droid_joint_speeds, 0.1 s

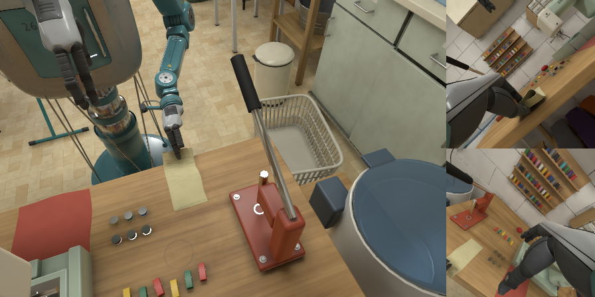R joints 118 -1 -91 94 -106 90 -85, 458 88 344, 0 0 -100, 100 0 0, 96, tips 15 -12 123, 21 106 124, 4 106 125. L joints -19 21 -19 114 -69 -23 83, 418 206 23, 65 -3 -76, -76 3 -65, 0, tips 15 -39 125, 17 -54 126, 6 -44 72. Torso joints 300. Camera 919 192 646, -60 17 -78, 33 94 -4

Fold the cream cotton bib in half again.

[0.01, 0.04, 0.01, 0.06, 0.00, 0.01, 0.02, 0.00, 0.000, 0.000, 0.000, 0.000, 0.000, 0.000, 0.000, 0.000, 0.000, 0.56, 0.60, -0.49, 0.50, 1.77, -1.16, -1.05, 1.00, 0.000, 0.000, 0.000, 0.000, 0.000, 0.000, 0.000, 0.000, -0.012, 0.000]
